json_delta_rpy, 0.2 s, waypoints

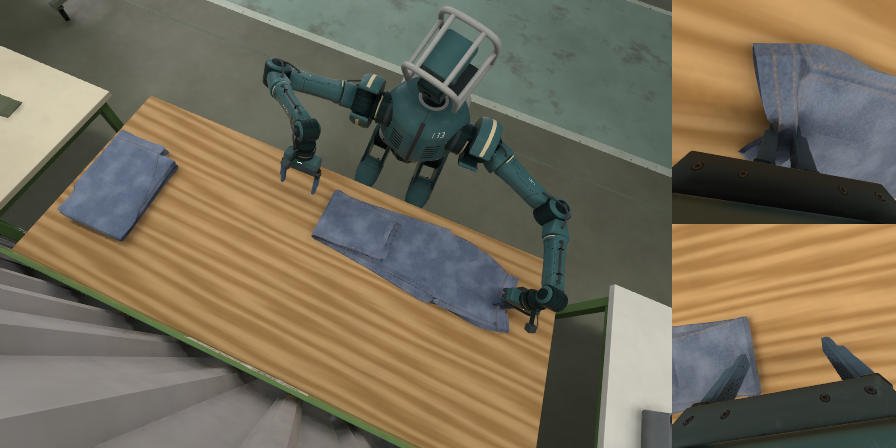R 435 -301 170, 34 0 -94, 0 -100 0, 100. L 486 493 17, 0 -20 -98, -1 -98 20, 16. Base. Camera 909 -45 1112, -38 -8 -92, -39 92 8

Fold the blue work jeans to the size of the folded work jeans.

{"right": {"position": {"x": 0.2, "y": 0.1, "z": -0.1}}, "left": {"position": {"x": -0.6, "y": -3.1, "z": -2.0}, "grip": 0.07}, "base": {"forward": -0.1, "left": 0.0, "turn_left": 0.0}}
